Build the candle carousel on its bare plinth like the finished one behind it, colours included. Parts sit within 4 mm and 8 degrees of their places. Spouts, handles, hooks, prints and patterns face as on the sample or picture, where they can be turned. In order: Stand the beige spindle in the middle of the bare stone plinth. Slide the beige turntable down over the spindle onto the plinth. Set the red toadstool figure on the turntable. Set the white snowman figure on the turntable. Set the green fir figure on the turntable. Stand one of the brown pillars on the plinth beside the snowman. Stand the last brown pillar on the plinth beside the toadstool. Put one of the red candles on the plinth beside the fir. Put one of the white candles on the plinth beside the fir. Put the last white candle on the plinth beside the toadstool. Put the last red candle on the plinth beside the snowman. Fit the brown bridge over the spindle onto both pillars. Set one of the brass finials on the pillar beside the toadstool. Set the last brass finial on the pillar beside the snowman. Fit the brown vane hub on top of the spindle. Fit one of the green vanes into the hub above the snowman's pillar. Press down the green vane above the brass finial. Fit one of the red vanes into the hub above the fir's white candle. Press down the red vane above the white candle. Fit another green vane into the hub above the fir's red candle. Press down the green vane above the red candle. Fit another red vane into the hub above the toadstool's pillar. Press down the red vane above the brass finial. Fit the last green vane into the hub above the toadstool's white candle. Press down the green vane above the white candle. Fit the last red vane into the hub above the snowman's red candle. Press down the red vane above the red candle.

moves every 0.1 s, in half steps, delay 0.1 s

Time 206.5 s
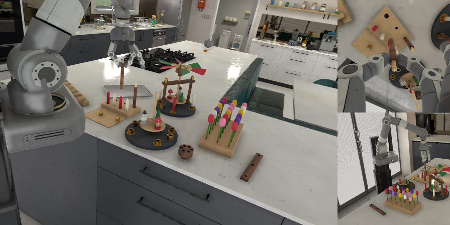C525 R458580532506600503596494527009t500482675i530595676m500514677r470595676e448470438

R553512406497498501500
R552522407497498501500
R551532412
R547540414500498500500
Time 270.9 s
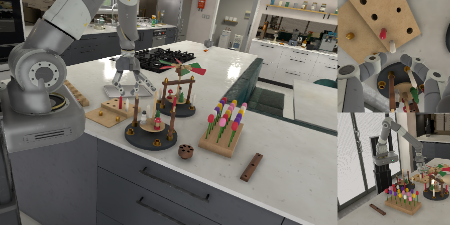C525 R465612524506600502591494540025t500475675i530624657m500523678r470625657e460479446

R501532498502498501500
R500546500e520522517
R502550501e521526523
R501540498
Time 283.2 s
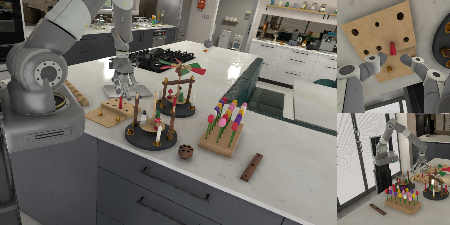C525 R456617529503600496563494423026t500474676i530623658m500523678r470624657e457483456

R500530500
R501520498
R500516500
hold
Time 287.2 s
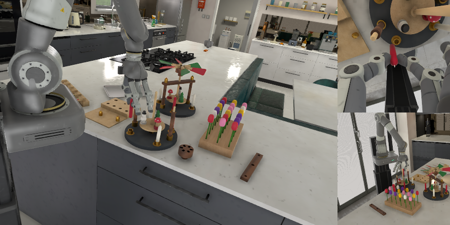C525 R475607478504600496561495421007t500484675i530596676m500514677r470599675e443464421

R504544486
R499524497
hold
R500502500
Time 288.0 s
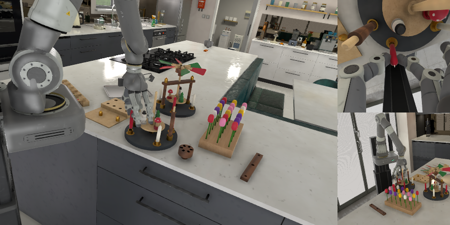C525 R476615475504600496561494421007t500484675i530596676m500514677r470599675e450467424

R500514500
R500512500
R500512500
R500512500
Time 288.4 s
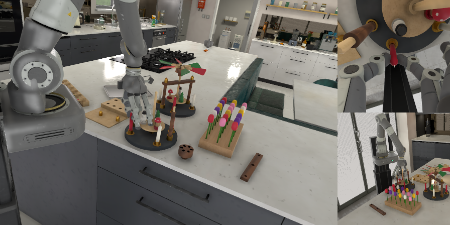C525 R476618475505600496561494421007t500484675i530596676m500514677r470599675e452467426

R500514500
R501520498
R501522498
R499526497
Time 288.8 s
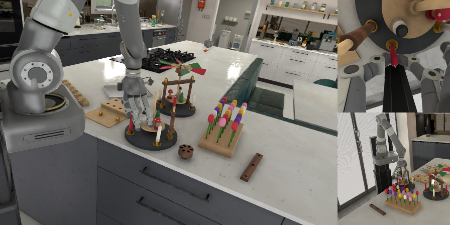C525 R476620475505600496561494421007t500484674i530596676m500515677r470599675e453468427

R498530499
R498532499
R500532500
R499530497
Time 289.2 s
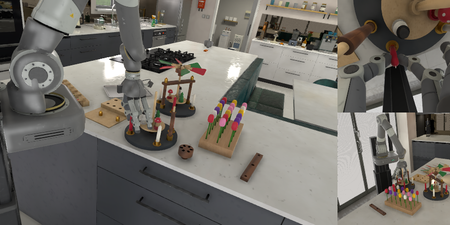C525 R476622475505600496561494421007t500485673i530596676m500515676r470599675e455469429

R501522498
hold
hold
R501512498
R501506498
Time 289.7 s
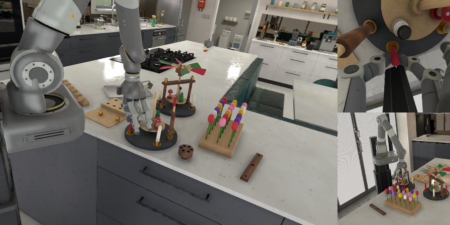C525 R476624475505600496561494421006t500485673i530596676m500515676r470599675e456470430

R501504498
R501502498t500519491m500467483
Rt500507498m500488496
Rt500499500m500501500
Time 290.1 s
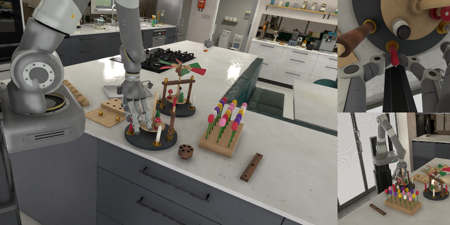C525 R476623475505600496561494421007t500485674i530596676m500515677r470599675e455470429

Rt500498500m500502500
Rt500497499m500502499
Rt500497500m500503500
Rt500494501i500514493m500506501r500512493
Rt500492502i500517491r500515491
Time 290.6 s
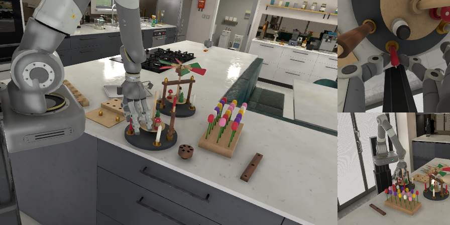C525 R476624475505600496561494421014t500481674i530596676m500518677r470599675e456470430

Rt500494502i500519488r500514491
Ri500514490r500510493
Ri500512490r500506495
Ri500508493r500505496
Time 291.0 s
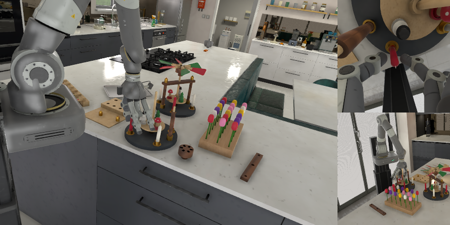C525 R476624475505600496561494421025t500475676i530616664m500523678r470615665e456470430

Ri500505496r500507494
Ri500503498r500506494
hold
R500498500r500503497
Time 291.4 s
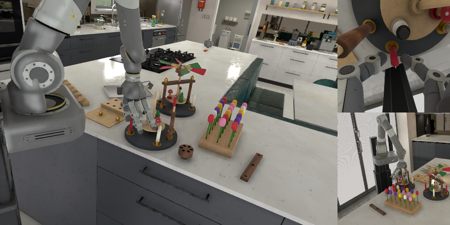C525 R476624475505600496561494421025t500474676i530625657m500523678r470622659e456470430

R500488500r500505496
R500474500
R500458500
R500448500r500501499
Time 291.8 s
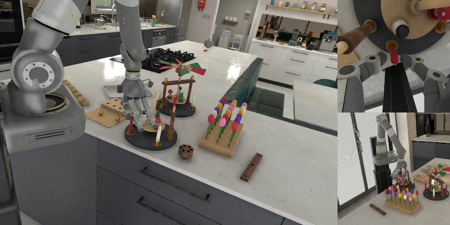C525 R476620475505600496561494421025t500474676i530625657m500523678r470624657e452467426

R500454500
R500468500
R502486501
R502496501
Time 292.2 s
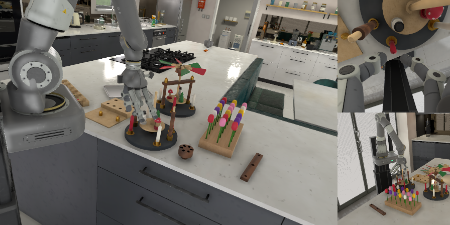C525 R476611475505600496561494421025t500474676i530625657m500523678r470625657e446465422

R500500500
hold
Rt500499500m500501500
Rt500490503m500510503
Rt500468507m500532506
Rt500447504m500551503
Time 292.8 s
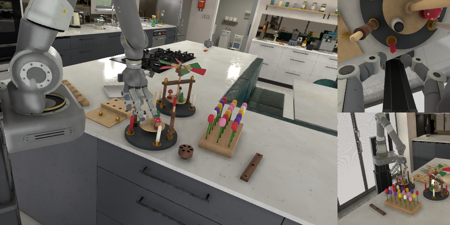C525 R476611475505600496561494421029t500473676i530625657m500525679r470625657e446465422

Rt500444497m500551498
Rt500459494m500538494
Rt500479494
Rt500490496
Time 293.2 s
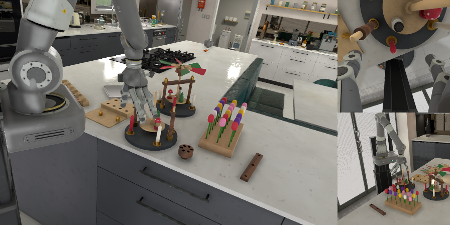C525 R476611475505600496561494421142t500417680i530625657m500582681r470625657e446465422

Rt500496498
R500498500t500502499m500497500
R500486500t500511500m500489500
R501468498m500489500
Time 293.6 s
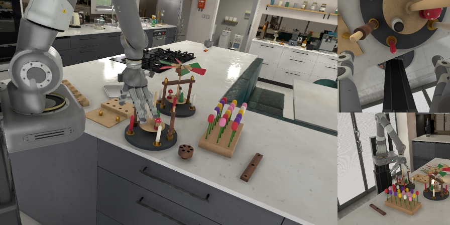C525 R476611475505600496561494421152t500409676i530625657m500589678r470625657e446465422

R507442497t500510499m500490499
R516422494t500508499m500490499
R534414488499498502500t500507499m500489499
R554418482499496502500t500506499m500488500
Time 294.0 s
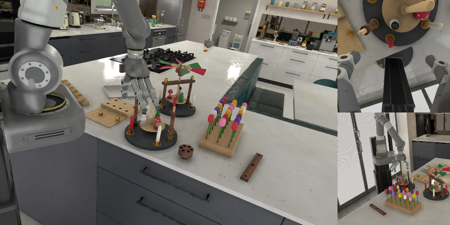C525 R478599474505600496561494421129t500422676i530625657m500574678r470625657e435461417

R574434476499494502500t500506499m500487500
R588450470499494502500t500507500m500487501
R596466468500492500500t500508500m500488500
R600480466500492500500t500509500m500488500
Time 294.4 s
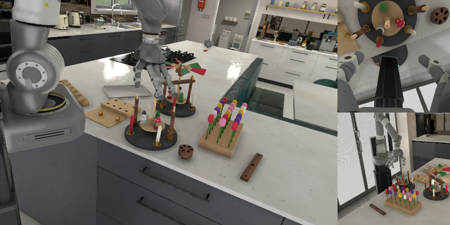C525 R493583469504600496564495423106t500429676i530625657m500559678r470625657e431460413

R599490463500492500500t500509500m500488495
R601498464500492500500t500509500m500488490e566514492
R600506466498494499500t500510500m500487483
R600514466498494499500t500510500m500489487
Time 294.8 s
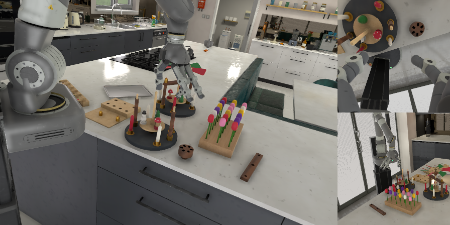C525 R515581462504600497569495428081t500439676i530625657m500543673r470625657e443463412

R599518468500492500500t500510500m500496493
R597522467501492498500t500511494m500497498
R597526467501494498500t500512489m500498499
R596530468501494498500t500512485
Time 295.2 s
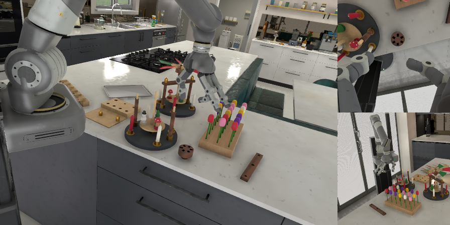C525 R537584454503600497573496432059t500451675i530625657m500533661r470625657e460469411

R594536467501492498500t500511487
R593538469500492500500t500508497i500498501m500492497r500498502e572550487
R591542468498494499500t500496504i500500499m500499500r500500499e571556488
R590546470499494497500t500498500i500501499
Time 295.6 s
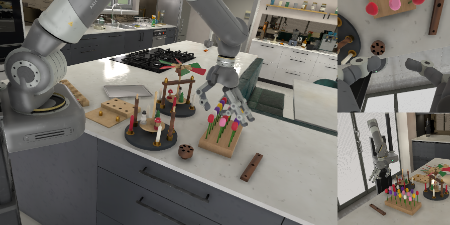C525 R561593446502600497577497436039t500466661i530623658m500528659r470624657e481482409

R586550472501494498500t500500496m500504501r500501499
R584554473501496498500t500504495r500503497
R581560473499496497500t500503499i500498502m500495498r500503497
R580566475499494497500t500508498i500494506m500484493r500499501
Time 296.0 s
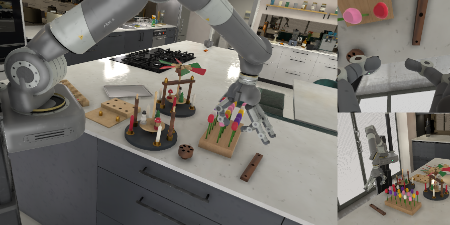C525 R578603440502600498579497439043t500465659i530625656m500531660r470622660e493494408

R573572478t500503499i500499500m500498500r500503497
R564578481501498498500t500500499i500501499m500506502r500505496
R550582484i500504496m500510504
R537578490r500504496
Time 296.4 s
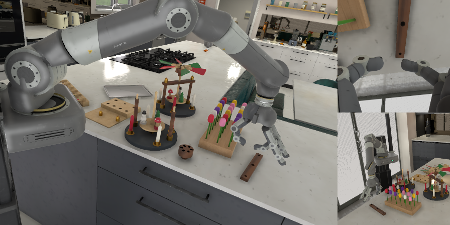C525 R594619434502600498581497442033t500469658i530620661m500525658r470621660e505513409

R521560497
R509540501t500499500i500503497r500501499e509526496
R501518503e504508493
R499504502
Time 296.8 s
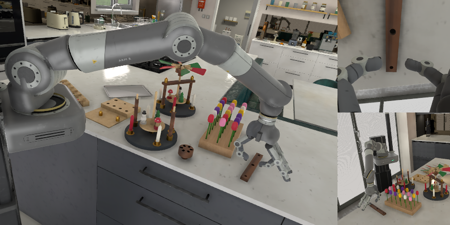C525 R599633433502600498581497442040t500467657i530621660m500531660r470625657e510525409

Ri500503497
hold
R500502500
R499514502500498500500i500503497
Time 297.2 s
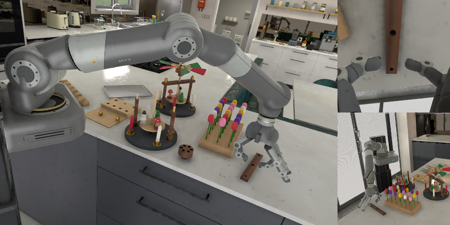C525 R599633433503600498581496442041t500467658i530619662m500531660r470625656e511525409

R499526502
R499538502i500503497
R499542502501500498500i500503497
R499536502i500503497
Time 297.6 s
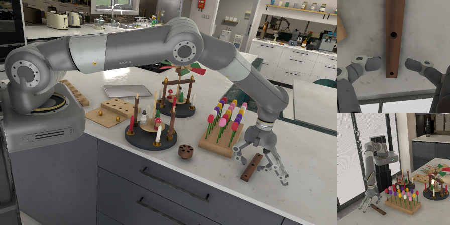C525 R599640433503600498582496442041t500467658i530617663m500531660r470625656e512529409

R499522502
R499510502i500505496
hold
hold
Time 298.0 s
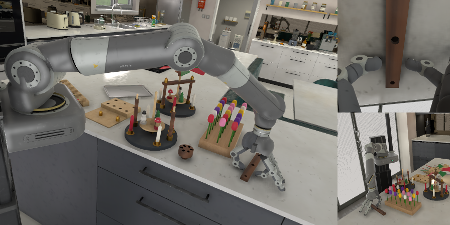C525 R599644433503600498582496442041t500467657i530616664m500531660r470625657e512531409

Rt500505500i500506494m500496500
Rm500495500
Rt500505500m500495500
Rt500504500m500495500
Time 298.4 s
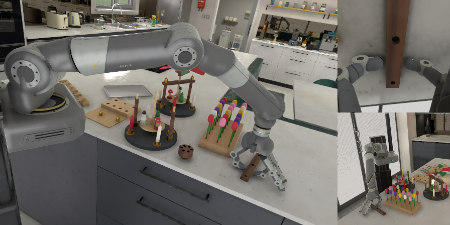C525 R599644434503600498582496442035t500469657i530620661m500528660r470625657e512531409

Rm500495500
Rt500503500m500495500
Rt500503500m500495500
Rt500501499i500505496m500495498r500499501
